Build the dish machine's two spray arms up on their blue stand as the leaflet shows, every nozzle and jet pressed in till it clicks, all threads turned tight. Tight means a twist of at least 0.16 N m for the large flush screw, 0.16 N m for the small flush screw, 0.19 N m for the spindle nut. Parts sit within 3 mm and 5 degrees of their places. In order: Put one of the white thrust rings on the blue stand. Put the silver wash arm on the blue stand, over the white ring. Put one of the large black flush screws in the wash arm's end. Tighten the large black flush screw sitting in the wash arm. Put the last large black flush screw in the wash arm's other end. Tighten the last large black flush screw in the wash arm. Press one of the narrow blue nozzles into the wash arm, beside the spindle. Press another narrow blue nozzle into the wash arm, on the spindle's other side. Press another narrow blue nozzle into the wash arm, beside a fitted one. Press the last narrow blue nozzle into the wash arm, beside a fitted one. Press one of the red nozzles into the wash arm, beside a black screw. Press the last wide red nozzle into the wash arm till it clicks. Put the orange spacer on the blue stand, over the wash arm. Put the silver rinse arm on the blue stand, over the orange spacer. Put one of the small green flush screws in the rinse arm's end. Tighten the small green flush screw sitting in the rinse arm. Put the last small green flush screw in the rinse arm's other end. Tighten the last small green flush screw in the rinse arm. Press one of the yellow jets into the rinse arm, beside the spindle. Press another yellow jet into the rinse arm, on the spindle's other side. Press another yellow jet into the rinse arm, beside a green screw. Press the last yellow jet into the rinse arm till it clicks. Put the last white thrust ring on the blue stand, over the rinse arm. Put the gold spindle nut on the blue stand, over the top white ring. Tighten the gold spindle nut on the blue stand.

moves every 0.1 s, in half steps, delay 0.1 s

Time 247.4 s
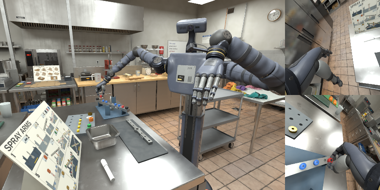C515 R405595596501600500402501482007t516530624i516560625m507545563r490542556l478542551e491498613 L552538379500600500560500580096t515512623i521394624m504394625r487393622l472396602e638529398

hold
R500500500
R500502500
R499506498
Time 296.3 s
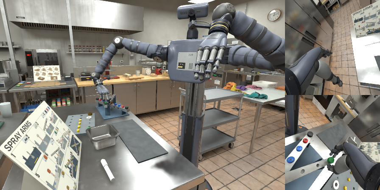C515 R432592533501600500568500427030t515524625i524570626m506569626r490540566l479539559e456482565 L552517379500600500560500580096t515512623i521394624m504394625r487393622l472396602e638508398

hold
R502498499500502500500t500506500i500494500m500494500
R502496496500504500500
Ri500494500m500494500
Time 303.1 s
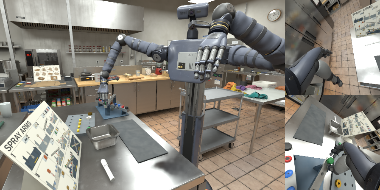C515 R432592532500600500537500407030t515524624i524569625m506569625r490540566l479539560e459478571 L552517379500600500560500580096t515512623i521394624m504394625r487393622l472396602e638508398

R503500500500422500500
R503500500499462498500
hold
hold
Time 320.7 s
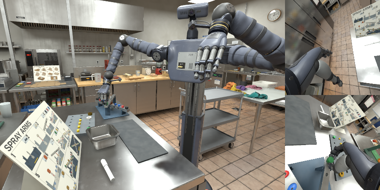C515 R432593533500600500469500405017t514529624i524562625m506560624r490540559l479541553e466477586 L552517379500600500560500580096t515512623i521394624m504394625r487393622l472396602e638508398

R499498498501534502500i499496499
R500498497500530500500t504510498i499495499m500499500r499501499l500501499
R502500496500524500500i499494498
R502500496500522500500r499501499
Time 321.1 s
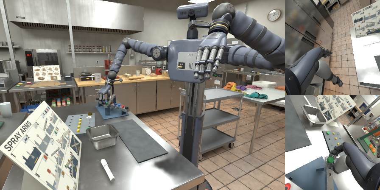C515 R432593533500600500447500415018t514529624i524563626m506561624r490541557l478542551e471484598 L552517379500600500560500580096t515512623i521394624m504394625r487393622l472396602e638508398

R499500496500522500500r500502499
R499500496500522500500
R499500496500524500500t504509498i499496499
R499500496500524500500
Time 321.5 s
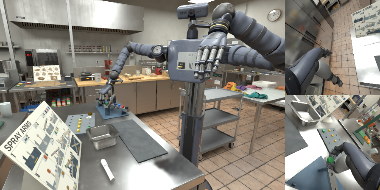C515 R432593533501600500433501426018t514529624i524562625m506561624r490543556l478542551e474490603 L552517379500600500560500580096t515512623i521394624m504394625r487393622l472396602e638508398

R499500496500522500500t505509498
R499500496501538502500
R499500496501570502500e489524491
R497500495500594500500
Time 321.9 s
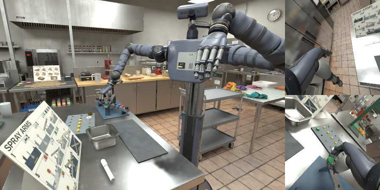C515 R432593533501600500411501454018t514529624i523563625m506561624r490543556l478542551e474493603 L552517379500600500560500580096t515512623i521394624m504394625r487393622l472396602e638508398

R497500495498604501500
R498500494501606502500
R498500497503606500500
R498500497501604502500
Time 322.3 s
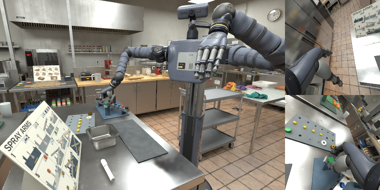C515 R432593533501600500405501530018t515529624i523563625m506562624r490543556l478542551e466504594 L552517379500600500560500580096t515512623i521394624m504394625r487393622l472396602e638508398

R499500498501604502500
R499500498502606499500
R499500498502606499500e470534436
R499500498502586499500
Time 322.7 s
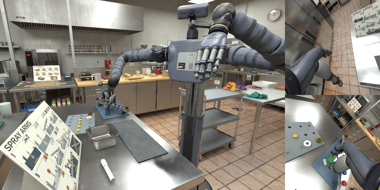C515 R432593533500600499446501584018t516530624i524563625m506562625r490543556l478542551e460513582 L552517379500600500560500580096t515512623i521394624m504394625r487393622l472396602e638508398

R497500500500544500500
R497500500
hold
Rt501508498
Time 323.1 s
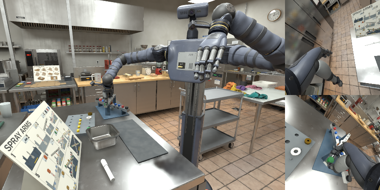C515 R432593533500600499472501596018t516530624i524563626m506562625r490543556l478542551e459514579 L552517379500600500560500580096t515512623i521394624m504394625r487393622l472396602e638508398

Rt501504499i500497499m500498499
Rt500501500i500499500m500499500
R498500501500496500500t501499500i500501500m500501500
R498500501500492500500t501497500i500503500m500503500
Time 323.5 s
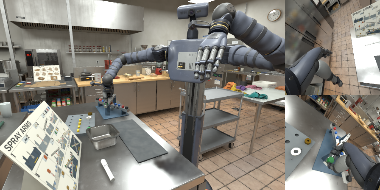C515 R432593533500600500471501596020t516529625i524564626m506563625r490543556l478542551e459514579 L552517379500600500560500580096t515512623i521394624m504394625r487393622l472396602e638508398

R497500500500474500500t501496500i500504500m500504500
R497500500500438500500t500496500i500505500m500505500
R500500500500412500500r500500501l500500501
R503500500501402502500r500499502l500500502
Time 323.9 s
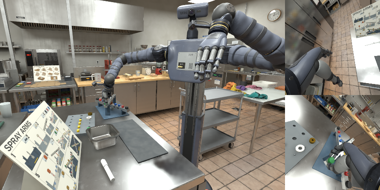C515 R431593532501600500442501582028t516525625i524568626m506567625r490543556l478542551e461511585 L552517379500600500560500580096t515512623i521394624m504394625r487393622l472396602e638508398

R503500500498400501500t499500500r500498506l501498505
R501500502498402501500t499500500r500499504l500498503
R500500500500402500500r500497504l501498505
R500498497500402500500r500498503l500499504
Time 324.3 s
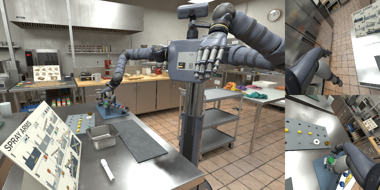C515 R432593532500600501401500511030t515524625i524570626m506569625r490541561l478540556e468501596 L552517379500600500560500580096t515512623i521394624m504394625r487393622l472396602e638508398

R502498499497402500500r500498503l501499504e540454543
R503500500497400500500r500500502l500500502
R500498503498414501500r500500502
R500498503498444501500r500501501
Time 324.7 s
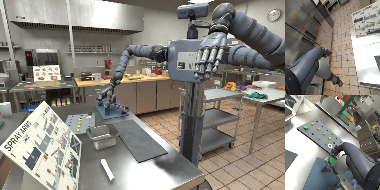C515 R432593532500600501417500444030t515524625i524570626m506569625r490539564l478539559e474493603 L552517379500600500560500580096t515512623i521394624m504394625r487393622l472396602e638508398

R498500501497468500500r500501501
R500500500499474498500r500501501
R500500500500474500500
R500500500500476500500
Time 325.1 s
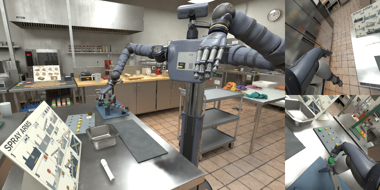C515 R432593532500600500431500428030t515524625i524570626m506569625r490540566l478539559e474490602 L552517379500600500560500580096t515512623i521394624m504394625r487393622l472396602e638508398

R500498500500476500500
R501498502500476500500
R498500504500478500500
R498500501500480500500
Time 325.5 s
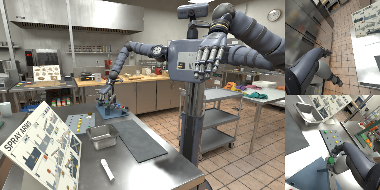C515 R432593532500600500447500415030t515524625i524570626m506569625r490540566l478539559e471484597 L552517379500600500560500580096t515512623i521394624m504394625r487393622l472396602e638508398

R499500498500482500500
R503500498499484498500
R503500500500484500500
R501500502500484500500
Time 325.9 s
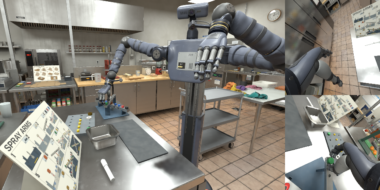C515 R432592532500600500457500410030t515524625i524570626m506569625r490540566l478539559e467478588 L552517379500600500560500580096t515512623i521394624m504394625r487393622l472396602e638508398

R501502502500482500500
R500502500500482500500
R502500499499484498500
R501498502500484500500
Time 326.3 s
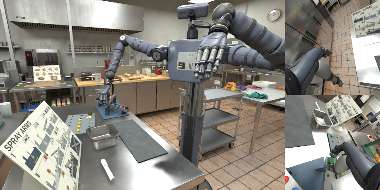C515 R432593532500600500471500404030t515524625i524570626m506569625r490540566l478539559e464476582 L552517379500600500560500580096t515512623i521394624m504394625r487393622l472396602e638508398

R500498500500482500500
R500500500500470500500
R501500502500440500500
R501500502500412500500
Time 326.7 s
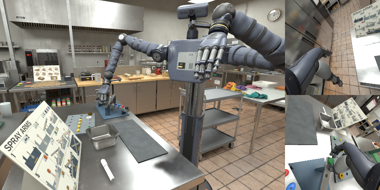C515 R432592532500600500499500400030t515524625i524570626m506569625r490540566l478539559e461475575 L552517379500600500560500580096t515512623i521394624m504394625r487393622l472396602e638508398

R501502502500402500500
R501502502500402500500
R502500503502402499500
R502498503502402499500
